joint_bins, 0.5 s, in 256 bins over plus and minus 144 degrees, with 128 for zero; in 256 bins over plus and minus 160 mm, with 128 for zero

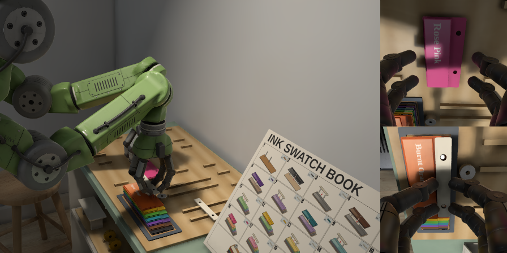R joints -16 -36 69 79 121 147 136, 387 -107 809, 0 0 -100, 100 2 0, 10, tips 18 -13 146, 18 14 146, -18 13 145, -18 -13 145. L joints -20 -19 64 63 127 139 -34, 450 66 795, 0 0 -100, 100 0 0, 68, tips 18 42 147, 18 -42 147, -18 -42 147, -18 42 147. Torso joints 649. Base. Camera -11 -979 1368, 46 80 -38, 88 -48 5

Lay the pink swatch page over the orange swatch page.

128 129 126 128 129 127 128 1 128 128 128 128 128 128 128 128 128 128 128 128 128 129 123 129 131 124 131 139 128 128 128 128 128 128 128 128 128 128 128 128 129 128 128 128
